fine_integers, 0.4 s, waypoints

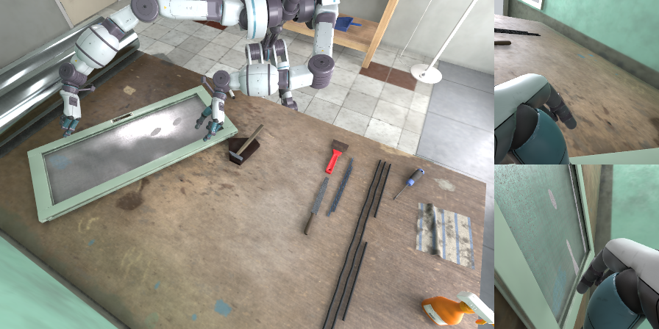R 371 -1179 93, 20 -71 -67, 96 27 0, 42, tips 22 16 153, 22 100 155, 9 55 92. L 574 -560 100, 21 -73 -65, -96 -27 -1, 42, tips 21 -15 153, 22 -101 155, 9 -54 92. Camera 1395 -576 1018, -54 15 -83, 27 96 0
37058,-117852,9283,14471,19125,-6436,4155,2174,1564,15340,2159,10047,15455,852,5472,9232,57378,-55990,10045,19724,-15019,9144,4177,2109,-1537,15289,2152,-10059,15469,890,-5449,9227

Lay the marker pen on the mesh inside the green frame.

37144,-117965,19170,14499,19067,-6286,4137,2171,1578,15342,2131,10114,15450,853,5474,9245,57451,-56084,20130,19688,-15055,9256,4206,2107,-1489,15289,2090,-10086,15473,891,-5451,9241
